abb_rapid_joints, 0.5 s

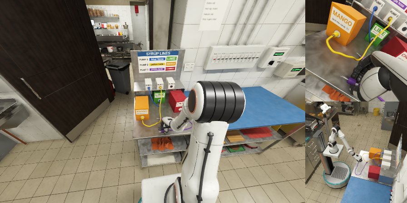R joints 12 17 139 132 18 -148, 533 -28 21, 0 9 -100, 100 0 0, 17, tips 21 48 176, 33 87 177, 9 85 177, -14 58 87, -30 57 79. Torso joints 578. Base. Camera 25 145 795, 76 -10 -64, -14 -99 0
MoveAbsJ [11.9,16.8,138.8,131.6,18.4,-148.5], vmax, fine, tool0;
g_MoveTo 16.6;
Set_thumb [21.4,48.3,175.6];
Set_index [33.4,87.1,177.3];
Set_middle [9.0,85.3,176.7];
Set_ring [-13.9,58.2,86.8];
Set_little [-30.5,56.6,78.6];
Set_torso [578.4];
Set_base [0.0,0.0,0.0];

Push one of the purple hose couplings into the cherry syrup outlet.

MoveAbsJ [11.8,17.8,138.6,133.6,19.1,-150.9], vmax, fine, tool0;
g_MoveTo 30.9;
Set_thumb [21.5,40.0,177.3];
Set_index [33.7,90.1,177.6];
Set_middle [9.6,94.1,179.4];
Set_ring [-13.9,57.4,93.6];
Set_little [-30.0,55.7,84.8];
Set_base [0.0,0.1,0.0];
